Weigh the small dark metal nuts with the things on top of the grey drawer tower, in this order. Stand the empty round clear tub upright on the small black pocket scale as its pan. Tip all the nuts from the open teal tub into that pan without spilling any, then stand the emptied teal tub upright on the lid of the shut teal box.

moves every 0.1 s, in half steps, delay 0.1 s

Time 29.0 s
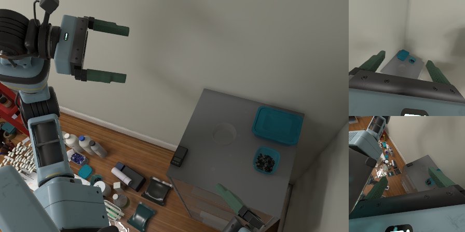C558 R490608267466567565568469567110e526639197 L459599347591542504500511401110e379646355

hold
L506512500
L514530500
L525556503500500503500
L537580506497498506500
L544596505496496510500
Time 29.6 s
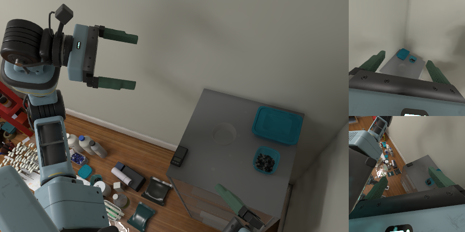C558 R490608267466567565568469567110e526639197 L465610348590543505500510401110e382655356

L547606505496496513500
L549610505496496513500
L549612505494496514500
L547610505495494515500
L547610505495494515500
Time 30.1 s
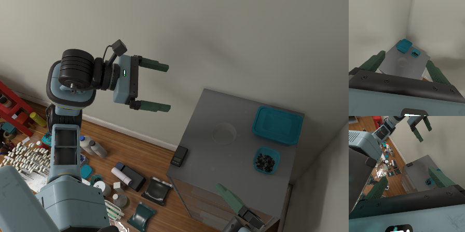C558 R490608267466567565568469567110e526639197 L478640349584554506504506400110e387671357

L547610505494494514500
L547612505494494514500
L544610505495494515500
L544610505495494515496
L545610506496496513500e494494500
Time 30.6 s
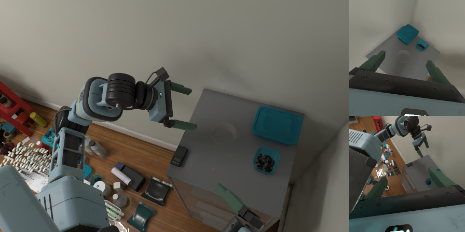C558 R490608267466567565568469567110e526639197 L490670351575566507509501400110e386678355

L545610506497496508493
L541604505500496506500
L538596505500498503500
L530576505
L521556502
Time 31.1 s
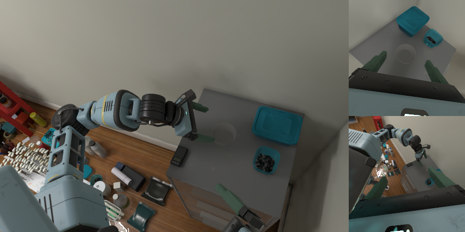C558 R490608267466567565568469567110e526639197 L501696352571570508511500401103e388679355

L513532502
L506512500
hold
hold
L513520502499500501497
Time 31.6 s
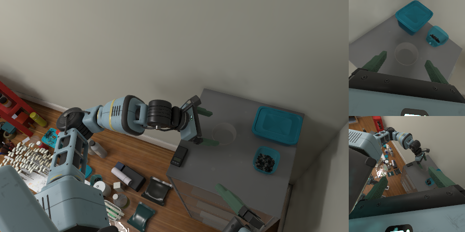C558 R490608267466567565568469567110e526639197 L503701352572569508511500401103e389681355

L527540502
L540550503500500500497
L544552502
L537542501500500500497
L524526502
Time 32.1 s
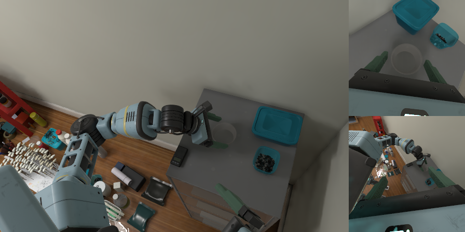C558 R490608267466567565568469567110e526639197 L512712353571570507510499401094e397691353

L513514502500500500497
L506508500
L503502500501498499497
hold
L500500500500500500497
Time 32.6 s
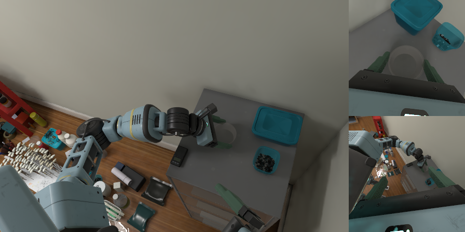C558 R490608267466567565568469567110e526639197 L515715353571569508511500401088e400695352

hold
L500500500500500500497
hold
L500496500
L497482500500500500497
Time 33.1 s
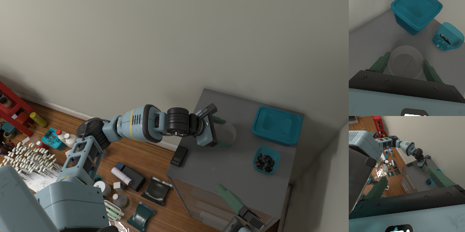C558 R490608267466567565568469567110e526639197 L515715353571570508511500401083e400695352

L492464497
L468456490500504500500
L444458485500508500500
L441472482500512500500e432422516
L448488481499514501500e439444506
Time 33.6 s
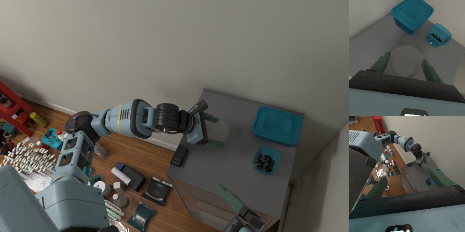C558 R490608267466567565568469567110e526639197 L506705350572569505507500400083e394687354

L452496479499514501500e449490491
L445500478499516499500e454548470
L430500476500518500500e447576454
L417500475500518500500
L416502473500518500500
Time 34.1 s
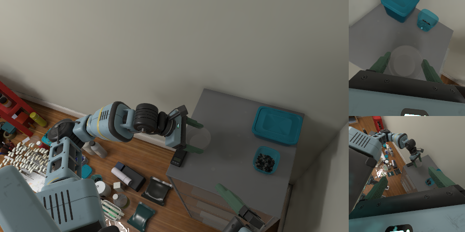C558 R490608267466567565568469567110e526639198 L487704344572569493491500400083e375693346

L427508476499512501500
L448514484499506501500
L469516491
L487510496
hold
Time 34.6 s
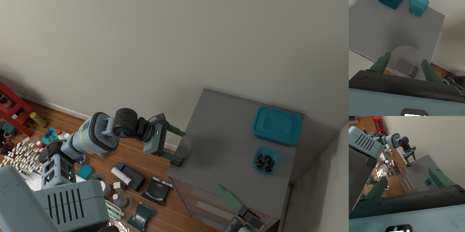C558 R490608267466567565568469567110e526639198 L475707340571570489485500401083e367701335

hold
hold
L500516500
L500528500
L500526500501500499500
L501516501
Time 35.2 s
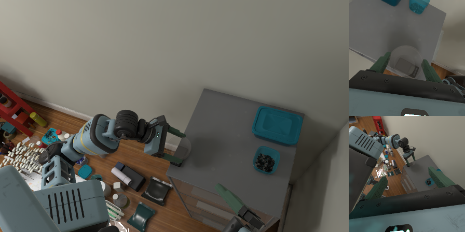C558 R490608267466567565568469567110e526639197 L475711340571570489485500401083e366703334

L500508500
hold
hold
L500504500499500501527
hold
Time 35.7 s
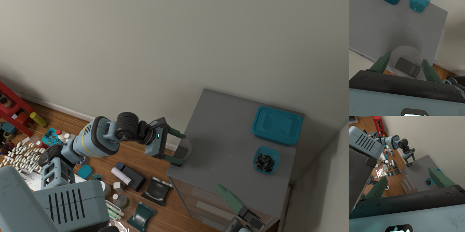C558 R490608267466567565568469567110e526639197 L475712340571569489485500401085e366703333

hold
hold
L499496499
L493480501
L486460503
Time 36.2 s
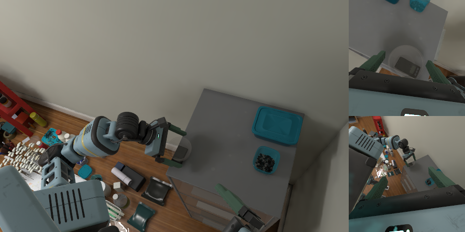C558 R490608267466567565568469567110e526639197 L474711340571569489485500401110e366703334

L483442503500502500500
L493432501
L537446495500508500500
L582470487500514500500
L599488485500516500500
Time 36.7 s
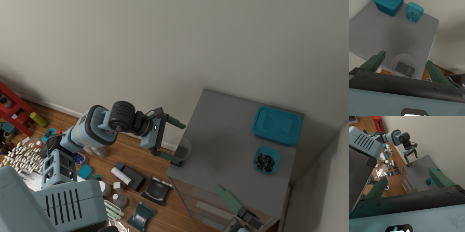C558 R490608267466567565568469567110e526639197 L481697339570570485479500402110e373692345

L594496485500516500500e558380569
L578498486500514500500
L554500492500508500500
L538502496500506497500
L535502499500506497500e539358506
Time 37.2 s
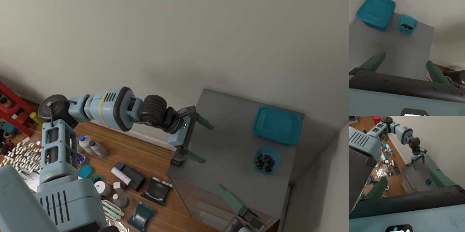C558 R490608267466567565568469567110e526639197 L499696335568570477468499405110e385656357

L535502499500504500500e552384499
L538502496500504500500e554424498
L545502492501508499500e564444497
L565506490501512499500e589448494
L587508486500516500495e609460492
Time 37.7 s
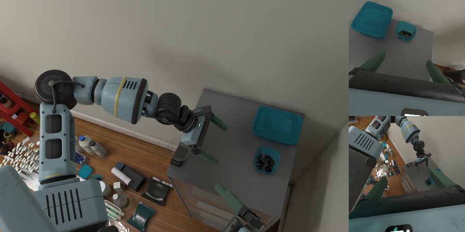C558 R490608267466567565568469567110e526639197 L512697334566570472461500408110e403634357

L596510482500514500500e612488492
L598510483500512500500e605506490
L577510487499508499500e582512490
L555506491e555510491
L530502496
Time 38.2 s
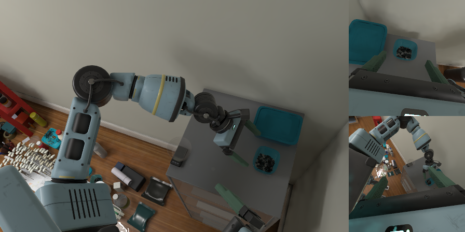C558 R490608267466567565568469567110e526638197 L534700330563570465453499412105e428633354

L508500500501500499500
L500500503
hold
hold
L500500500
L504508496500500500496
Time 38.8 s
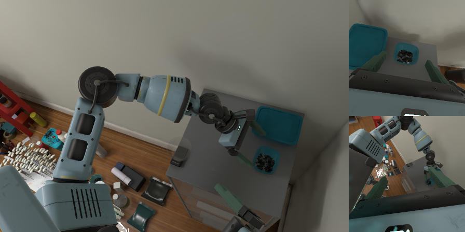C558 R490608267466567565568469567110e526639197 L535700330563570466452499412105e429634354

L516526490
L526544483500498500496
L536552479
L534548481501498499497
L527538485
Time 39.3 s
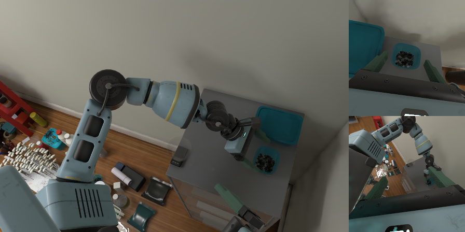C558 R490608267466567565568469567110e526639197 L541710326563570466453499412094e439638352

L517522489500500500496
L510510493
L504504499500500500496
hold
L500502500500500500496
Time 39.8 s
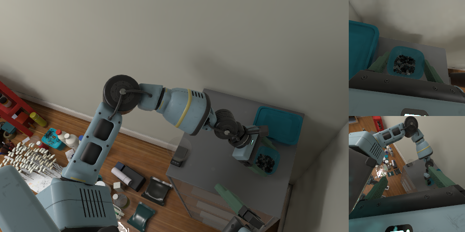C558 R490608267466567565568469567110e526639197 L545714324563570466453500411086e442640351

hold
L500502500500500500496
L500492500
L500472500500500500506
L499444501
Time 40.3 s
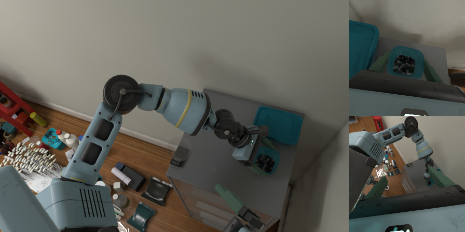C558 R490608267466567565568470567110e526639197 L545713324563570466453500411084e442638351

L492422500
L473416501499498501500
L446426502494496506500
L424450502491496511500
L408476503488492517500
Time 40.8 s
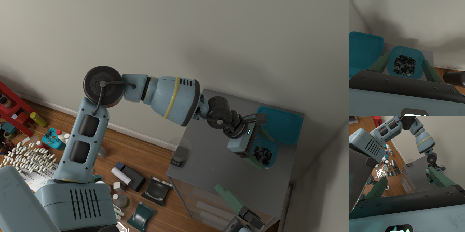C558 R490608267465567565568470567110e526639197 L536694324562571466455496411084e429626351

L398496504488490520500
L397502502488490520500
L397502502488488520500
L397504502490488521500
L397504502490488521500
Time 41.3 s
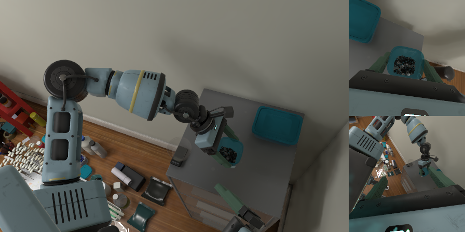C558 R490608267465567565568470567110e526639197 L509692325552577464467480408084e406623353

L401504504491488520500e414518500
L401504504491488520500e417508492
L401504504493488518500e425480475
L401504504494488520500e427466465
L398504504495488518500e429468458
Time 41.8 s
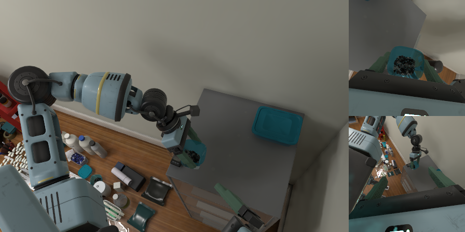C558 R490608267465567565568470567110e526639197 L482693326542583463482468407084e384621348

L399508505497490514500
L408524506500494508500
L424538504500496506500
L455544502
L483538503
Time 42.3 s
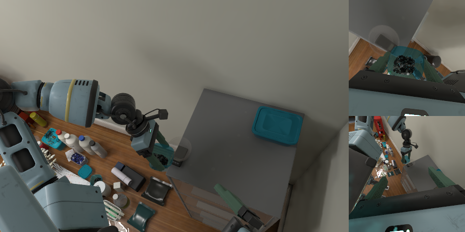C558 R490608267466567565568469567110e526639197 L460698326537585464491465407084e371617339

L496522501
L499506501
hold
hold
hold
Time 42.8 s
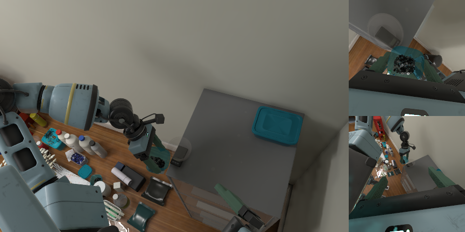C558 R490608267466567565568469567110e526639197 L458703326537586464491464407084e371617340

hold
hold
hold
hold
L504498499497494503500
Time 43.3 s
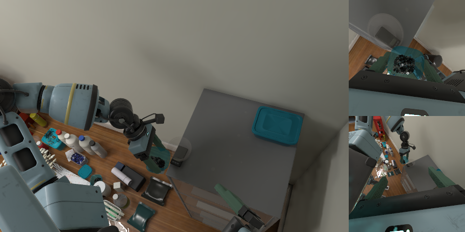C558 R490608267466567565568469567110e526639197 L458703327537586464491464407084e371617340

L510496496494486506500
L517494492490478510500
L520492489490472513500
L521492490487468513500
L521494490486468511500
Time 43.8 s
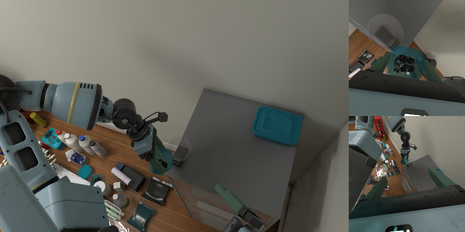C558 R490608267466567565568469567110e526639197 L461701325536586464511458410084e376613340

L523494492484468512500
L523494495483468511500
L523494498483468508500
L521496499483470508500
L520496503481472510500
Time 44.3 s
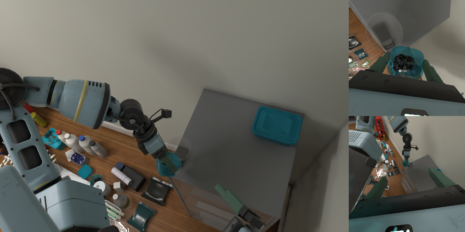C558 R490608267466567565568469567110e526639197 L468700323539584462542447426084e383611341

L520496506480470508500
L518496507479470507500
L517496509477472505500
L515496510474474505500
L513496510473474504500
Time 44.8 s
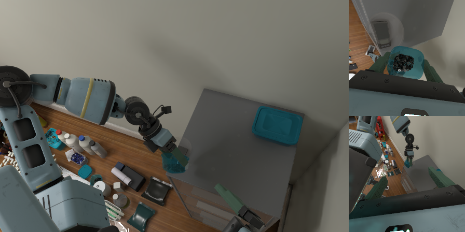C558 R490608267466567565568469567110e526639197 L473699325544579456563438452084e384614344

L511496512475476502500
L510496513475478502500
L508498511476482501500
L505500511477484500500
L504498510477486500500
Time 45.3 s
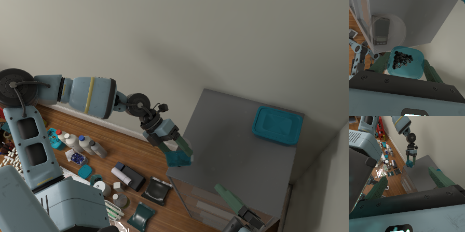C558 R490608267466567565568469567110e526639197 L476698328552568448571432482084e381622347

L503498509479488498500
L503500509480490497500
L503500509482492498500
L501500507482492498500
L501500507482492498500
